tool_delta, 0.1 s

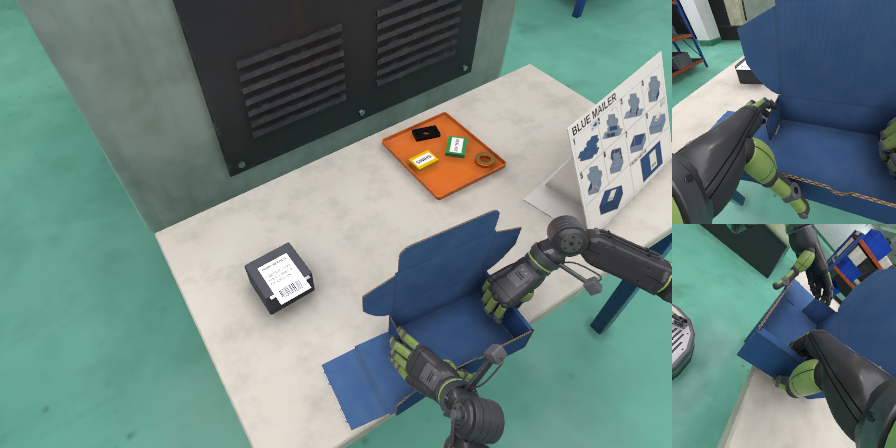R 304 959 520, -5 100 -2, -90 -5 -43, 9, tips 15 35 125, 21 61 125, 4 57 125, -12 56 123, -28 56 109. L 142 933 417, 26 81 52, 83 9 -55, 96, tips 15 30 111, 26 -130 107, 4 -127 110, -12 -122 112, -28 -117 92. Base. Camera 989, -5 77 63, 100 6 0

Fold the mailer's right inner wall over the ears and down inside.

R499498498495500500498t500506498i500499499m500497500r500499499l500500500 L496502505497499498499t500500500i495508505m500500500r500500500l499499499 B500500500
